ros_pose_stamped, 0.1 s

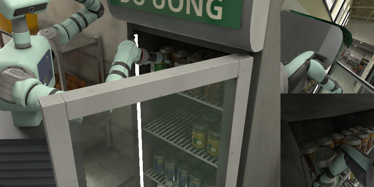R 544 34 1237, 14 78 -61, 98 -18 0, 81, tips 13 -10 103, 18 90 104, 3 90 105. L 276 55 1519, 15 -97 -21, -98 -12 -17, 81, tips 13 10 103, 18 -89 104, 3 -89 105. Camera 485 -1222 1744, -1 89 -46, 100 0 -3
right_pose: {position: {x: 0.5440, y: 0.0339, z: 1.2373}, orientation: {x: -0.688, y: -0.576, z: -0.338, w: 0.284}}
right_gripper: {position: 0.0806}
right_thumb: {thumb_x: 0.0126, thumb_y: -0.0104, thumb_z: 0.1033}
right_index: {index_x: 0.0177, index_y: 0.0895, index_z: 0.1041}
right_middle: {middle_x: 0.0034, middle_y: 0.0896, middle_z: 0.1053}
left_pose: {position: {x: 0.2758, y: 0.0550, z: 1.5192}, orientation: {x: 0.544, y: -0.555, z: 0.511, w: 0.366}}
left_gripper: {position: 0.0806}
left_thumb: {thumb_x: 0.0127, thumb_y: 0.0103, thumb_z: 0.1033}
left_index: {index_x: 0.0178, index_y: -0.0890, index_z: 0.1043}
left_middle: {middle_x: 0.0034, middle_y: -0.0895, middle_z: 0.1053}

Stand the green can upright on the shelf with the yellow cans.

right_pose: {position: {x: 0.5437, y: 0.0340, z: 1.2375}, orientation: {x: -0.688, y: -0.576, z: -0.338, w: 0.284}}
right_thumb: {thumb_x: 0.0126, thumb_y: -0.0103, thumb_z: 0.1033}
right_index: {index_x: 0.0178, index_y: 0.0890, index_z: 0.1043}
left_pose: {position: {x: 0.2757, y: 0.0553, z: 1.5192}, orientation: {x: 0.544, y: -0.555, z: 0.512, w: 0.366}}
